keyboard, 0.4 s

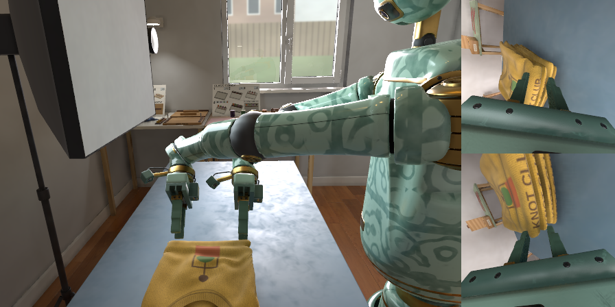R 20 369 583, -6 64 -76, 2 76 64, 34. L -129 365 588, 2 65 -76, 1 76 65, 34. Base. Camera 461, -1 30 95, 100 2 0

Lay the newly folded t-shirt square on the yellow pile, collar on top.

R> d1 r14 w19 i8 L> r13 w19 i8
